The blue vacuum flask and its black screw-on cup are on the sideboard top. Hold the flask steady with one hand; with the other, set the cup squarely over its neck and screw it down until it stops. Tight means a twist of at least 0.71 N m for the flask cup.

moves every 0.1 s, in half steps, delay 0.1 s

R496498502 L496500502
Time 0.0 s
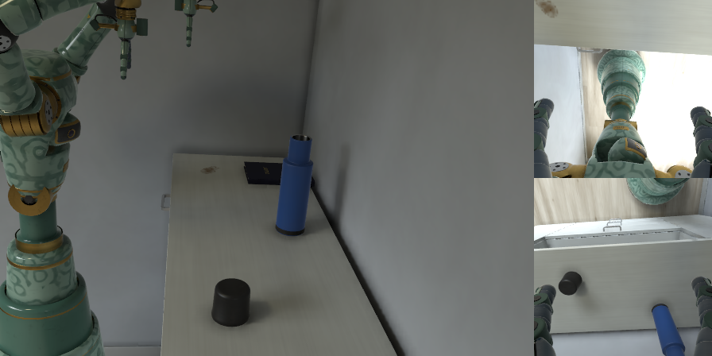C522 R436559521500600500487500599083t500451596i500549597e382541498 L456554597500600500513500401083t500550596i500451597e404537621

R498502502 L496504502e508510504
R498514502e496504512 L498514502e514524512
R498528504e492514518 L498528504e520542518
R498540504e492526518 L498542504e520552520
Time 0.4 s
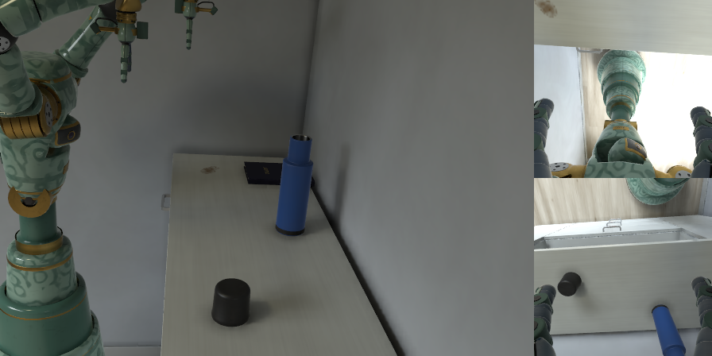C522 R436562521500600500486500599083t500450596i500549597e381542500 L457557597500600500513500401083t500550596i500451597e406542624

R498552502e494534512 L498552504e520556524
R498550500e494536510 L496552502e518554522
R496546502e498536508 L496548502e516554516
R496542502e500538508 L496542502e516552510
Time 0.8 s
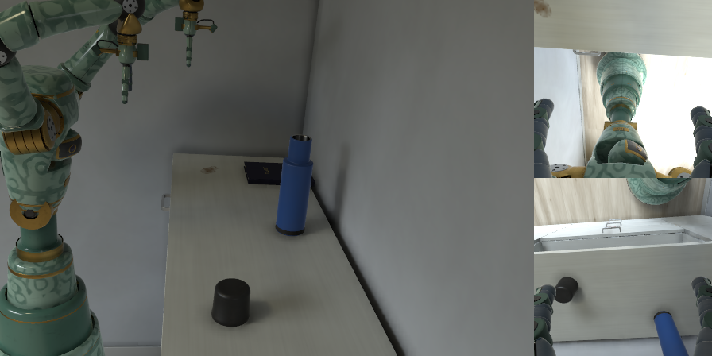C522 R437573521500600500486500599083t500450596i500549597e379550502 L457568598500600500513500401083t500550596i500451597e409553629

R496540502e502536508 L496540502e514552506
R498538502e502536510 L496540502e512550504
R498540502e502538510 L496540504e510548504
R496542502e500540508 L496542502e508546504
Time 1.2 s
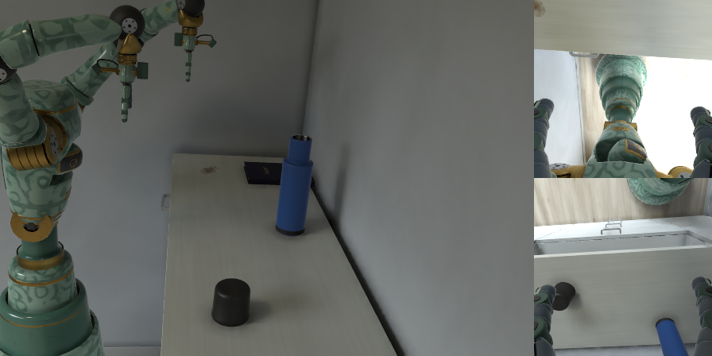C522 R437582521500600500486500599083t500450596i500549597e379558504 L457577598500600500514500401083t500550596i500451597e411563631

R496540502e500538508 L496542502e508544504
R496538502e502538508 L496540502e506544504
R496532502e504540506 L496532502e506542498
R494518502e504530504 L494518502e504532492
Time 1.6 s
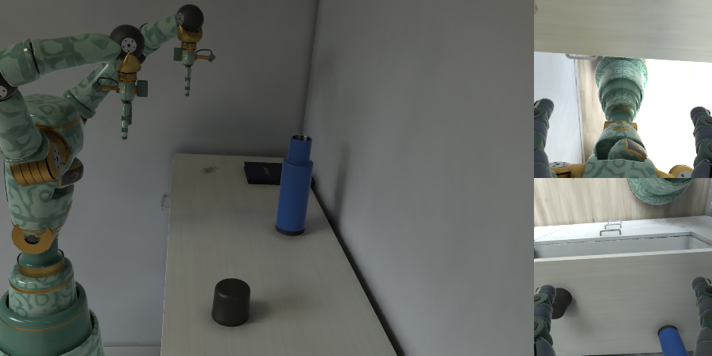C522 R436591521500600500486500599083t500450596i500549597e378567505 L457586598500600500514500401083t500550596i500451597e412572632

hold
hold
hold
hold
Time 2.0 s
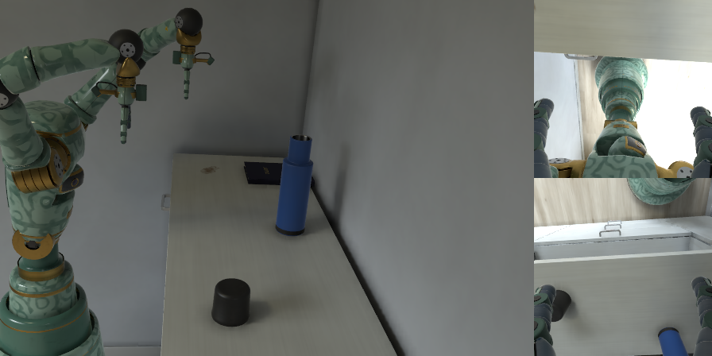C522 R436591521500600500486500599083t500450596i500549597e378568505 L456586598500600500513500401083t500550596i500451597e412574631

hold
R502504498500494500500 L502502502496496500500
R508506494500488502500e520510486 L506506500490490502500
R516510490500478502500e528514482 L512512498482484502500
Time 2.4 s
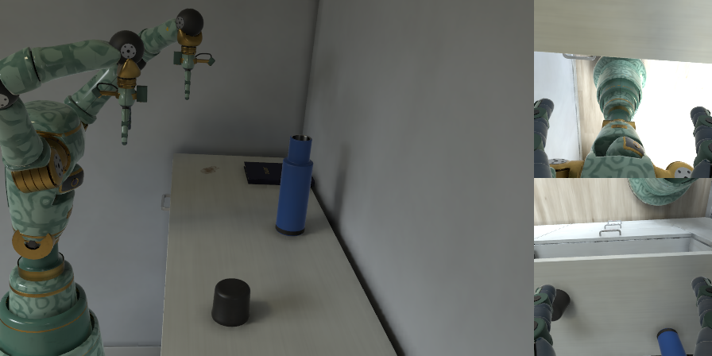C522 R437592520499600500482500598083t500450596i500549597e379569504 L457587597499600497517497401083t500550596i500451597e413574632

R522514484498472504500e532512482 L518516498478478504500
R524516482498468504500e534512484 L520516498474476504500
R526518480498466504500e534512486 L520518498472474504500
R526518480498464504500 L520518498472474504500
